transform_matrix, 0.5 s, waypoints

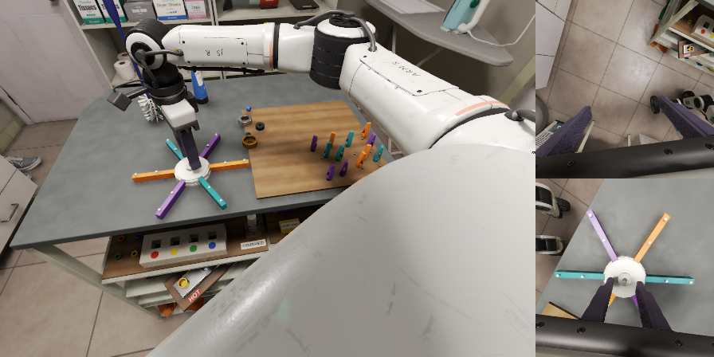R 559 -189 53, 0 0 -100, 99 -12 0, 42. L 388 484 222, 0 0 -100, 0 -100 0, 128. Base. Head -42 50. Camera 127 -51 469, 47 -43 -77, -67 -74 0
right matrix: 0.123 0.992 -0.001 0.559 0.992 -0.123 0.001 -0.189 0.001 -0.001 -1.000 0.053; gripper: 0.042
left matrix: 1.000 0.000 0.000 0.388 0.000 -1.000 0.000 0.484 0.000 0.000 -1.000 0.222; gripper: 0.128
base: 0.000 0.000 0.000
head: -0.737 0.878

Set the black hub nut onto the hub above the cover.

right matrix: -0.412 0.911 -0.001 0.566 0.911 0.412 0.000 -0.299 0.000 -0.001 -1.000 0.066
left matrix: 1.000 0.000 0.000 0.388 0.000 -1.000 0.000 0.483 0.000 0.000 -1.000 0.222
head: -0.735 0.878
